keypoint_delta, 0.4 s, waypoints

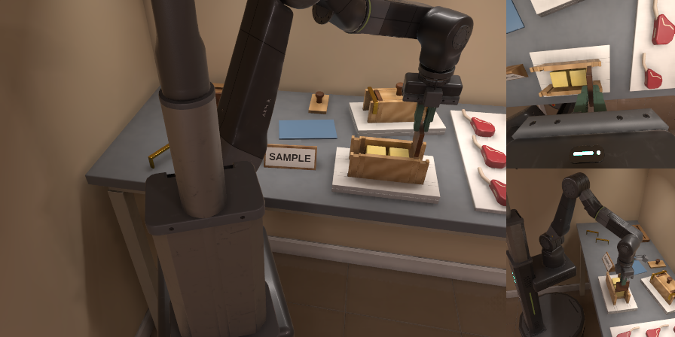R 363 537 805, 1 100 5, 98 0 -22, 9. Base. Camera 704, -3 63 78, 100 4 0

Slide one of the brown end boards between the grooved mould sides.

R500506499508500498492500502 B500500500
